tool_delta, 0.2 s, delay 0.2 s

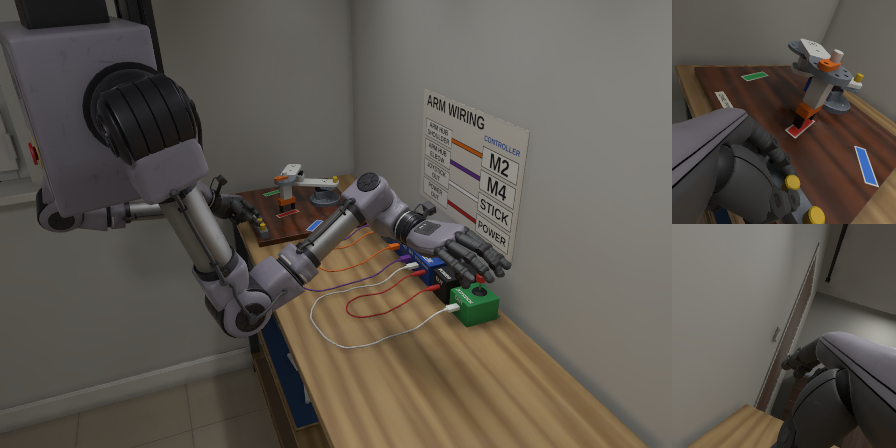R 231 490 746, 59 67 -45, 29 -70 -66, 96, tips 15 -12 123, 26 105 124, 5 106 125, -16 106 122, -40 102 103. L -255 673 1352, 75 65 -13, -2 -17 -99, 2, tips 14 -34 124, 21 -59 126, 5 -44 72, -11 -40 64, -27 -38 57. Base. Camera 707, -2 46 89, 100 4 0

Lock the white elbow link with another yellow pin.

R500500500i500500500r500500500 L500500500500500500499t503486495i499516494m500500496r500500496l500500497 B500500500
